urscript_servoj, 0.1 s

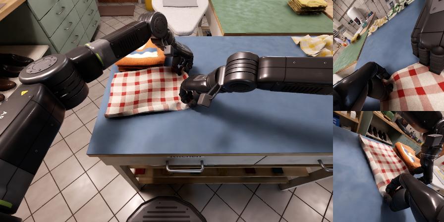R joints 103 45 -106 118 66 -45 38, 460 -82 875, 2 1 -100, 70 71 2, 4, tips 16 40 122, 21 59 124, 4 60 124, -13 58 121, -28 60 109. L joints 88 5 -80 49 98 -60 -34, 619 -61 874, 0 1 -100, -31 95 1, 3, tips 16 -41 122, 21 -58 124, 4 -60 124, -13 -57 122, -28 -59 109. Torso joints 230. Base. Head 0 49. Camera 120 -2 1307, 58 0 -81, 0 -100 0
servoj([1.8023, 0.7907, -1.8546, 2.0574, 1.1594, -0.7901, 0.6651]) # right
rq_move(245) # right
set_thumb([0.016, 0.040, 0.122]) # right
set_index([0.021, 0.059, 0.124]) # right
set_middle([0.004, 0.060, 0.124]) # right
set_ring([-0.013, 0.058, 0.121]) # right
set_little([-0.028, 0.060, 0.109]) # right
servoj([1.5382, 0.0886, -1.3988, 0.8492, 1.7023, -1.0549, -0.5917]) # left
rq_move(248) # left
set_thumb([0.016, -0.041, 0.122]) # left
set_index([0.021, -0.058, 0.124]) # left
set_middle([0.004, -0.060, 0.124]) # left
set_ring([-0.013, -0.057, 0.122]) # left
set_little([-0.028, -0.059, 0.109]) # left
set_torso([0.230])
set_base([0.000, 0.000, 0.0000])
set_head([-0.0017, 0.8495])

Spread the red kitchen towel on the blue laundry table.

servoj([1.7998, 0.7887, -1.8559, 2.0533, 1.1611, -0.7881, 0.6620]) # right
rq_move(255) # right
set_thumb([0.016, 0.044, 0.121]) # right
set_index([0.021, 0.056, 0.123]) # right
set_middle([0.004, 0.059, 0.124]) # right
set_ring([-0.013, 0.057, 0.121]) # right
set_little([-0.028, 0.059, 0.109]) # right
servoj([1.5369, 0.0907, -1.3999, 0.8518, 1.7014, -1.0553, -0.5912]) # left
rq_move(254) # left
set_thumb([0.016, -0.044, 0.121]) # left
set_index([0.021, -0.054, 0.123]) # left
set_middle([0.004, -0.058, 0.124]) # left
set_ring([-0.013, -0.056, 0.122]) # left
set_little([-0.027, -0.058, 0.109]) # left
set_base([0.000, 0.000, -0.0001])
set_head([-0.0017, 0.8468])
